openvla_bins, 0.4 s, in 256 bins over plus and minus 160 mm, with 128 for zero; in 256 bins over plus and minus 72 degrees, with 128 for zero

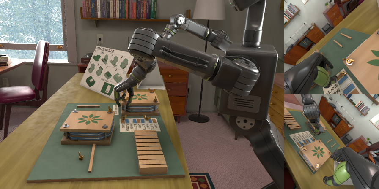R 93 -194 1388, -2 95 31, -92 10 -38, 65, tips 15 7 124, 21 87 125, 4 87 125, -13 87 121, -27 90 109. L -87 45 1203, -2 95 30, 100 4 -6, 13, tips 15 -27 124, 15 -67 126, 6 -43 74, -10 -40 66, -22 -39 60. Base. Camera 508, 2 -95 -31

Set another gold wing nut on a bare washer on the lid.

128 128 128 128 128 128 174 128 128 128 128 128 128 128 128 128 128 128 128 128 128 128 134 150 146 128 130 128 36 128 128 128 128 128 128 128 128 128 128 128 128 128 128 128 128 128 128
